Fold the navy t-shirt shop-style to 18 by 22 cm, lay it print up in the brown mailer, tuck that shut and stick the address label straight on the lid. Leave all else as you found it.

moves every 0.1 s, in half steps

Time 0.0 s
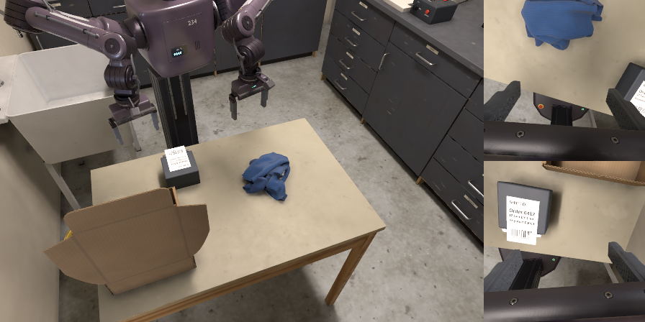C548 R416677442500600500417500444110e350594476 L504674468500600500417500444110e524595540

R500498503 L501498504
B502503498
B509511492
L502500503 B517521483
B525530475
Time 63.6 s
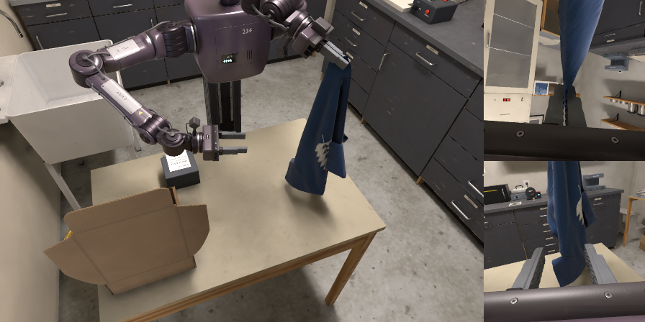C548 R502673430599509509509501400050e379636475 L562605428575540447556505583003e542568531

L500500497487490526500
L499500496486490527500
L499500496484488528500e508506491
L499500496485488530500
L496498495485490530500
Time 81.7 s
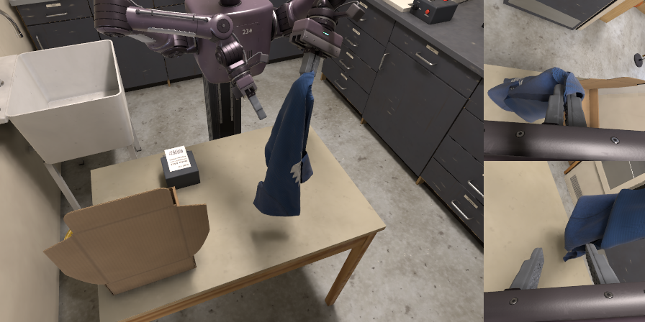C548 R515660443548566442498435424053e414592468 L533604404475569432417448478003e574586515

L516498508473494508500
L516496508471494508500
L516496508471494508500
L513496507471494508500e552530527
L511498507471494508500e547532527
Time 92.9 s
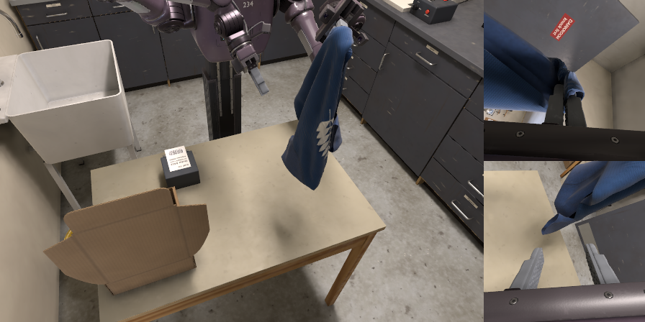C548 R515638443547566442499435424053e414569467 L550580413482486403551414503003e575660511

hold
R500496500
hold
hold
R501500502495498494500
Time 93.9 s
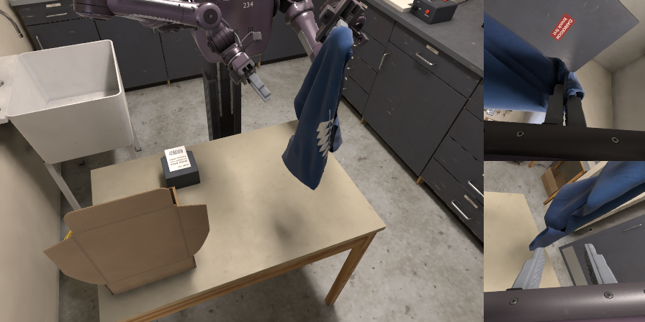C548 R517640441564545438491424436050e406579464 L550580412482486403551414503003e575660511

R506504498479490476500
R507502499480490478500
R507502499482490481497e452582500
R504502499484490482500
R503500498482490481500e483570495
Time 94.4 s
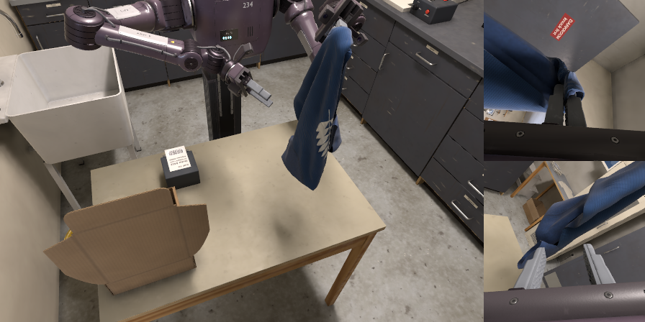C548 R519641440576521438481417448047e393598464 L549580412482486403551414503003e575660511

R506498498480490478500e498572484
R505502496479490476500e512572483
R503502498474494480500e523568481
R504502499470498485497e530566476
R507500502469506494500e539568479
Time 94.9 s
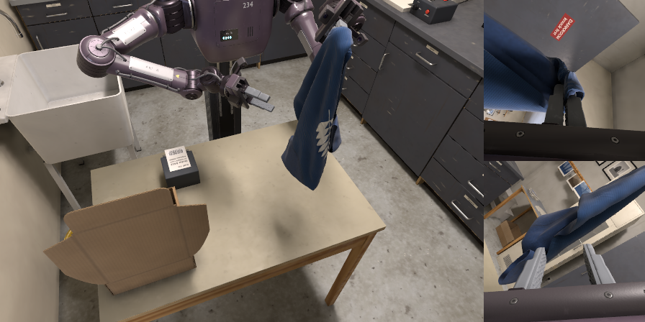C548 R519643438580495440469411467047e396617460 L549580412482486403551414503003e575660511

R507502502470514501500e543566481
R510504503471518505500e552574485
R514504502471520505500e557576488
R515502503471520505500e555574495
R517502505471518505500e552574505
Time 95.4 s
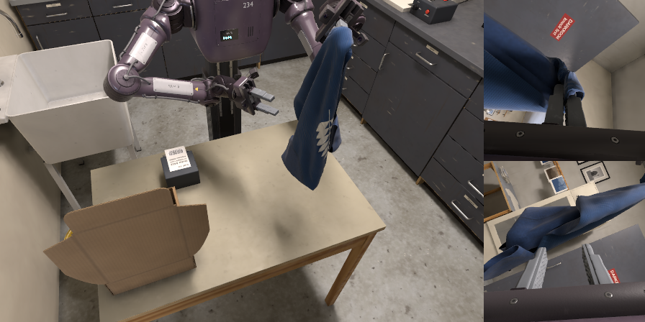C548 R522644438569481430470405497044e409637457 L550580412482486403551414503003e575660511

R516504508471518505500e552572510
R517504509471520505500e551570516
R519502508471520505500e546566522
R520502509469518506500e538566531
R519502508469518506500e533564535
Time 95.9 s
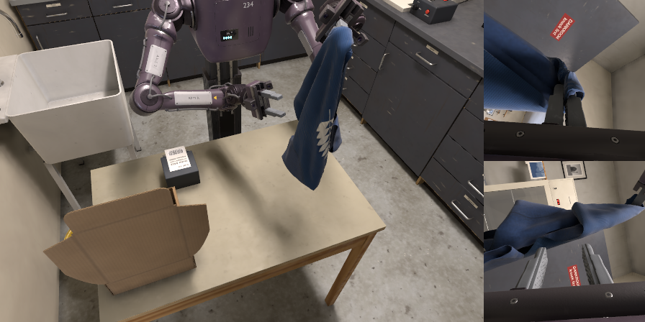C548 R528645439557464426478407529044e422656462 L550580413482486403551414503003e575660511

R518502506471520505500e533556535
R516502508472520507500e535548534
R516502508472518507500e532540534
R516502508471518505500e532536531
R516500508471518505500e535530528
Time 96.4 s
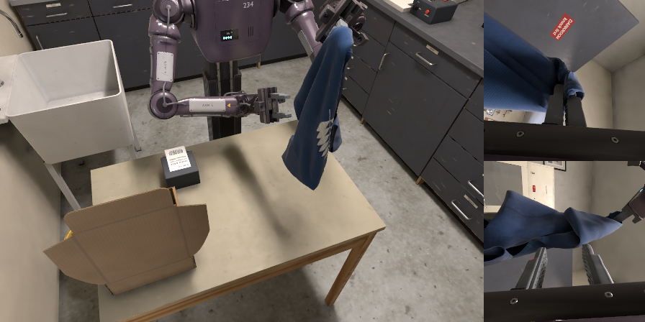C548 R533646441546447429491418556044e431669472 L550580413482486403551414503003e575660511

R517502509472518507500e535526528
R518502506472518507500e535524528
R518500506471518505500e537522527
R516500508471518505500e538518526
R517500509472518507500e540516527
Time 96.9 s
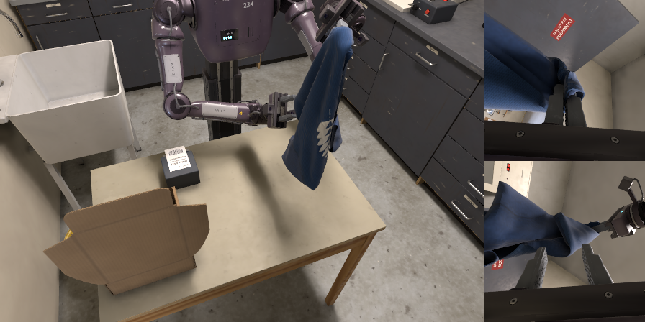C548 R538647442538431439507436577044e440676480 L550580413482486403551414503003e575660511

R518500506472518507500e541514526
R518500506471518505500e543512525
R516500508471518505500e544508526
R516500508474518506500e543506525
R513498507475516504500e540504522
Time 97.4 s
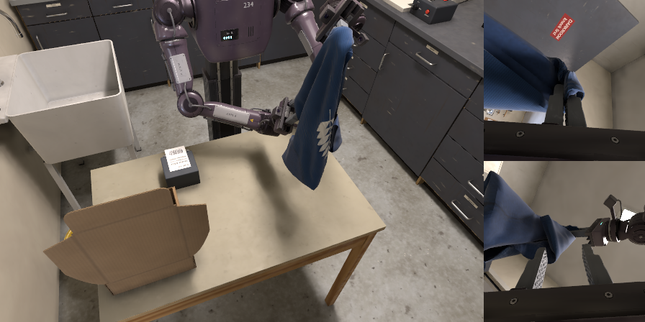C548 R543647443532418453525459588044e451678487 L550580413482486403551414503003e575660511

R509498505482512504500e532502518
R505498503487508503500e521500514
R502498503
R500498503498502501500
R497498502
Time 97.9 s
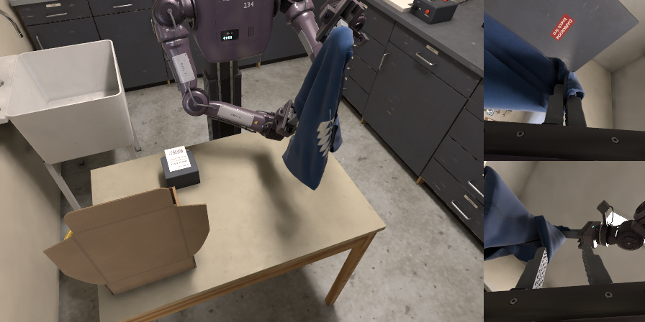C548 R545647444532415458531467589044e456679490 L550580413482486403551414503003e575660511

hold
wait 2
R496498501
R493498501
hold
hold
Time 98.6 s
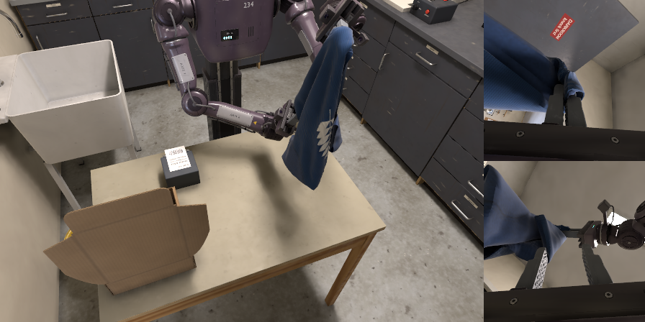C548 R545647444532415458530467589044e455679489 L550580413482486403551414503003e575660511

hold
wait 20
R503492490501506502500e509500505
R507484477501514504500e512500508
R511478463503522508500e522500508
R517476454505528509497e527496509
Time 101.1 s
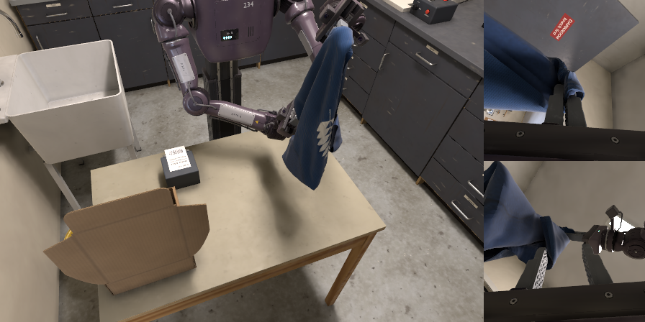C548 R547645439530416454540467585044e457679491 L550580413482486403551414503003e575660511

R517476451505528509500e532492508
R515476455505524509500e531490506
R511480468503518508500
R505488481502512506500
R500494490
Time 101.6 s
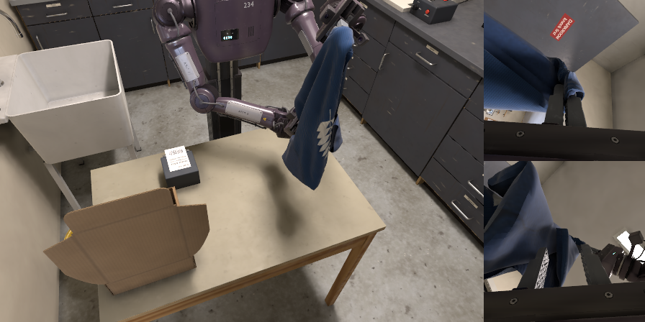C548 R551640428526420446559469574041e464677492 L550580413482486403551414503003e575660511

R496496498500502500500
hold
hold
hold
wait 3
R498488497
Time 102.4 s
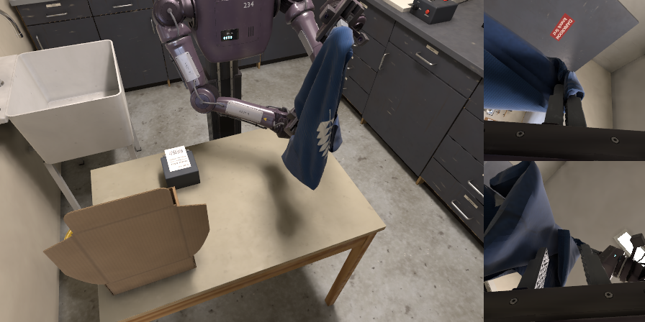C548 R551640427526420445560469574041e464677492 L550580413482486403551414503003e575660511

R498478491
R499468486
R501460482
R501456479
R499458480
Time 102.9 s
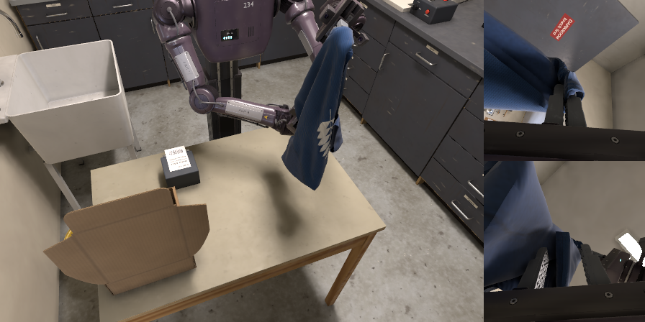C548 R552631423525420445560469574041e464674487 L550580413482486403551414503003e575660511

R498460481
R500464484
R498470488
R497480492
R498490497
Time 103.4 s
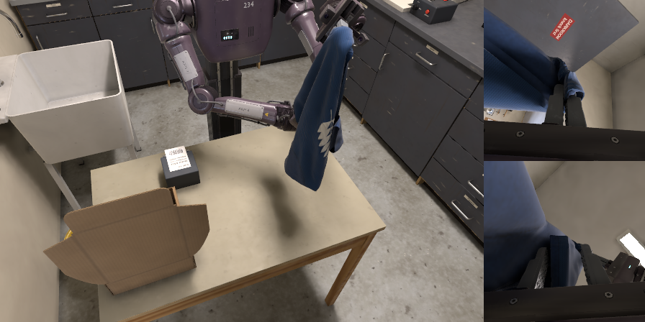C548 R553623418525420445560469574041e464671483 L550580413482486403551414503003e575660511

hold
hold
hold
hold
hold
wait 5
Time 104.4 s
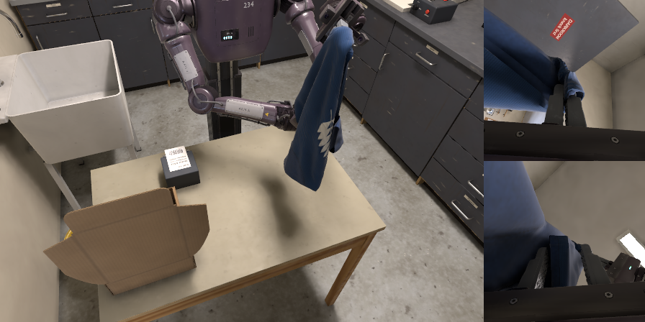C548 R553623418526420445560469574041e464671483 L550580413482486403551414503003e575660511

R498492497500500500490
R497488492500500500480
R496490495
R496494498
hold
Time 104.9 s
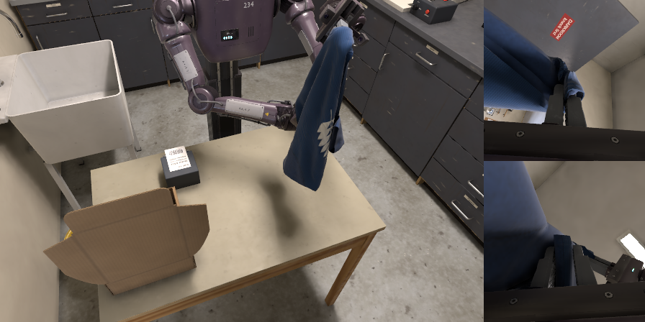C548 R553621417526420445560469574021e465671482 L550580413482486403551414503003e575660511

hold
hold
hold
hold
hold
R497498502
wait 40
R497498502500500500490
hold
hold
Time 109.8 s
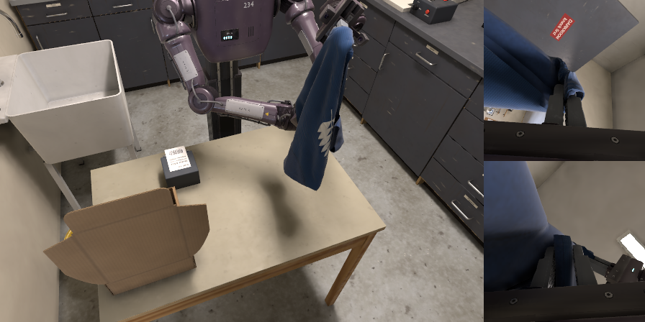C548 R553621417526420445560469574021e465671482 L550580413482486403551414503003e575660511

hold
hold
R496498501499500498497
hold
R497498502500500500503
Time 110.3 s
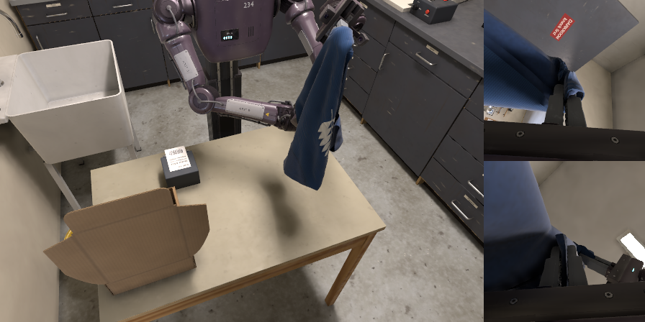C548 R553621417525420446560469574007e465670482 L550580413482486403551414503003e575660511

hold
R495498504500500500495
hold
R496498501500500500495
R496498501500500500495
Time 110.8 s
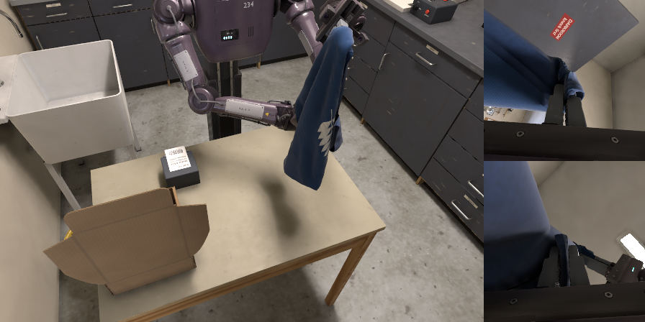C548 R553621417526420445560469574008e465671482 L550580413482486403551414503003e575660511

R496498501500500500495
R497498502
hold
hold
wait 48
R495496507503496500500 L498498504498500494500e490504497
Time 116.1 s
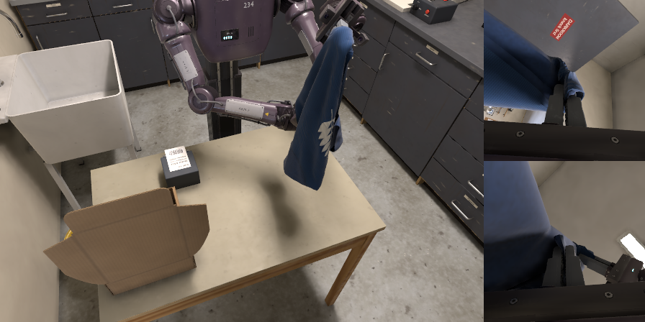C548 R553621417526420445560469574003e465671482 L550580413482486403551414503003e575660511

R493494513504490502500 L498498504496502485500e482506494
R488492520507484502500 L497498505493502475500e483506495
R486492524508480504500 L498498507491504469500e490504497
R486494527509478505500 L499500508491504466500
R487494526509478505500 L500502510491504466500
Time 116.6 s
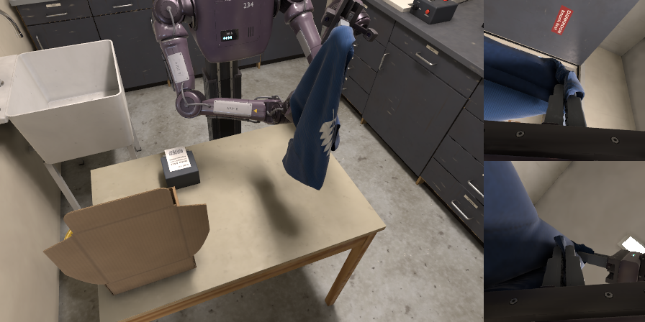C548 R551620422537425444549465580003e452673479 L550580414477485404530405508003e573661510

R487492526509478505500 L500502510491504466500
R486492524509478505500 L502502509491504466500
R483494521511478504500 L500502510491504466500
R482494519511478504500 L500502510490504465500
R482492519508478504500 L500504510490504465500
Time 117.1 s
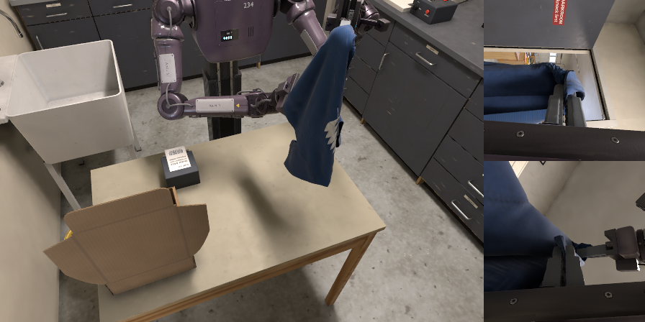C548 R547619427552433447534459585003e437673476 L551581416468485406498401516003e581659514

R484492518508478504500 L500504510491504466500
R485492517509478505500 L500504510491504466500
R484494515509478505500 L500506510491504466500
R483494514509478505500 L502506509491504466500
R484494512511478504500 L500506510491504466500
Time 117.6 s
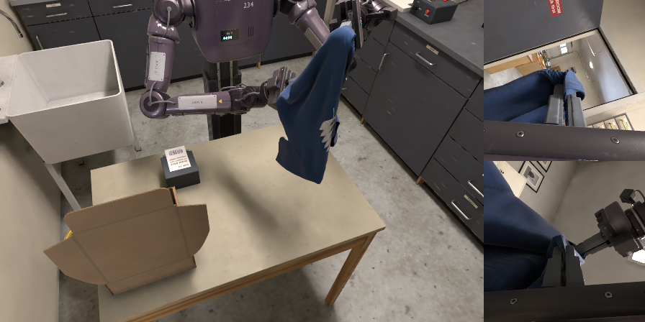C548 R543617431565441453518452586003e424670474 L552583418460489409468409525003e588656517

R485494510517478502500 L500506510491506469500
R485496507526480500500 L500506510490506472500
R484496505530482499500 L500506510489506473500
R482496504529482498500 L500508510490508475500
R482496504529482498500 L500510510492508473500
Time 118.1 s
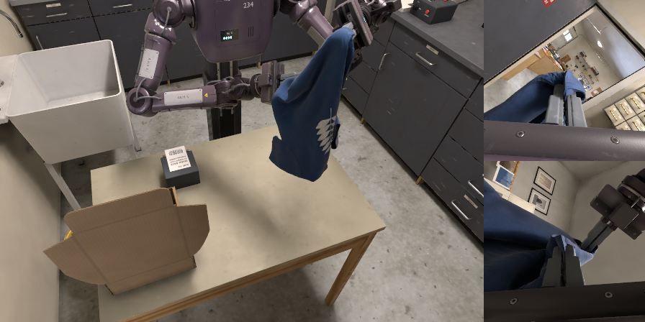C548 R539616433574451454502433574003e414667474 L553586420452493412446423535003e592653520

R481496502530482499500 L500508510492506473500
R480496503530482499500 L502510512490506475500
R478496505530484499500e465474495 L502510512490508475500
R478496502530484499500 L502512512490508475500
R478496502530482499500 L502512512490508475500
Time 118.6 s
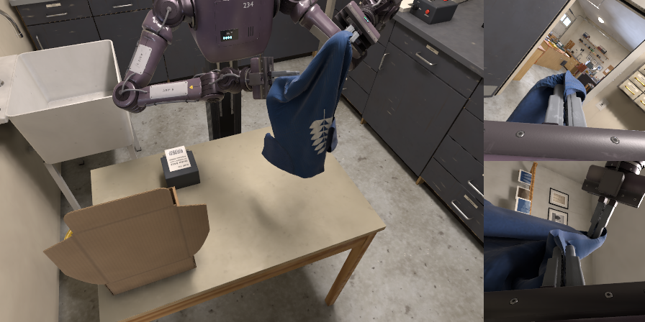C548 R534616433582464454491415551003e405661473 L554589422445498416432442545003e597650523

R478496502532482498500 L500512510490506475500
R478496502532482498500 L500512510490506475500
R478496502530482499500 L502514512492508473500
R478496502530482499500 L502514512492508473500e521480517
R481498502532482498500 L502514512490506475500e519482518
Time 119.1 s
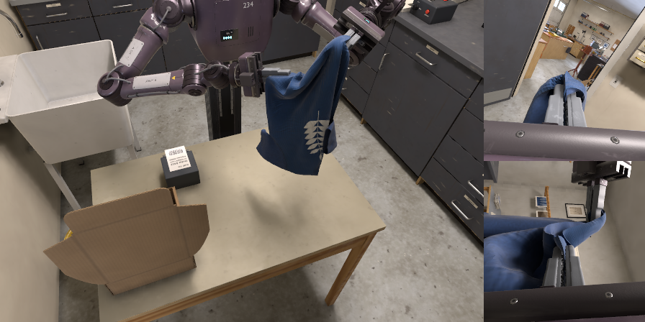C548 R528615433589476460484404522003e395653474 L554593425440505420424464554003e601647527

R482498504532482498500 L503514513490506475500e516486513
R481498502530482499500 L502514512490508475500
R483498501530482499500 L502514512490508475500
R486498501532482498500 L502516512490508475500
R487498503532482498500 L502516512492506473500
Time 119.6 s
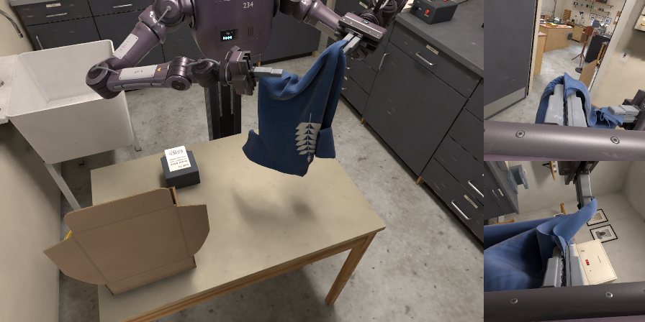C548 R524615433594485470481402490003e388646474 L555598427437513423422489562003e605643530

R490498503530484499500 L503516510494506474500
R491500502531488501500 L502516512499504473500
R492502499534492501500 L503516510502502470500
R490502497536496500500 L503518513505500468500e516456500
R490500497534498501500 L503518513507500467500e519448508
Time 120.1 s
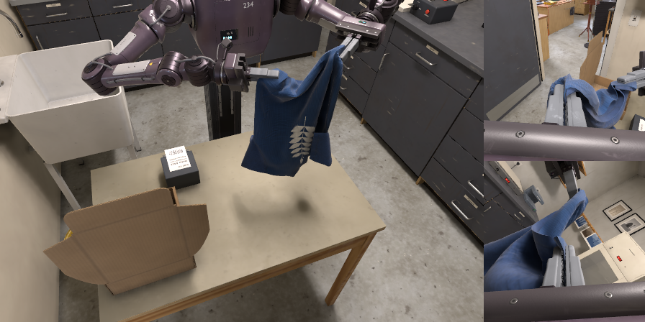C548 R522616432597493476483411458003e387643474 L556603429440530425424510565003e608635531

R493500498535496503500 L503518513505500468500e517446509
R492500496535496503500 L506518513505500468500e515448509
R493502495534496501500 L507518512505500468500e510450503
R493504495534496501500 L507518512506500469500e506450498
R496502495535496503500 L504518512506500469500e504452499
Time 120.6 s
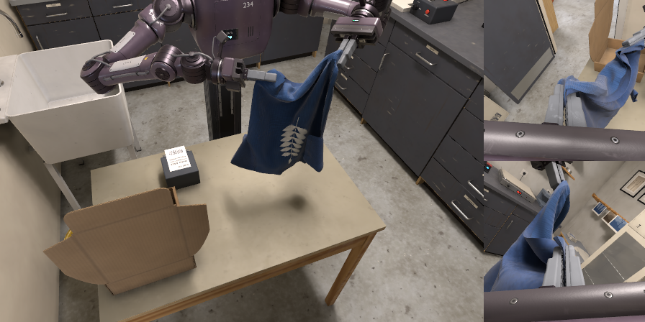C548 R520616430598502479487430430003e387641473 L558608432453550428430529566003e612621534

R496500495535496503500 L504518512507500467500e500454497
R496500495534496501500 L506516513507500467500e499456493
R495502494534496501500 L506518513505500468500e496456495
R497502492535496503500 L506518513505500468500e495460494
R498500491535496503500 L506516513505500468500e493460491
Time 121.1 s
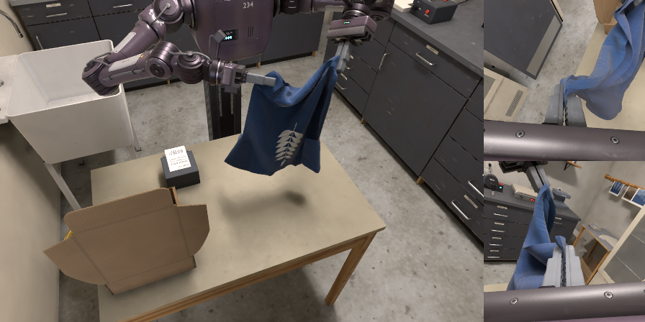C548 R519617428598511485491457410003e390640470 L560614435471567431442545568003e612609533

R499502493535496503500 L504518515505500468500e492458493
R499502493534496501500 L506518513505500468500e489454493
R499502493534498501500 L506516513506500469500e488450494
R502502493532498502500 L504514515508500471500e486448496
R502500493528496503500 L504512512506500472500e485450497
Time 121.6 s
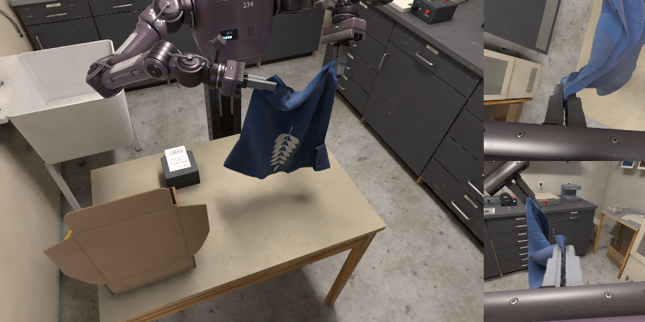C548 R520618425598516493495488401003e394640467 L561619438492576436457556571003e610596533

R502502496521496501500 L505510509504500479500e488464497
R502500499514498502500 L503506508502500486500e492478499
R501500502507500499500
hold
hold
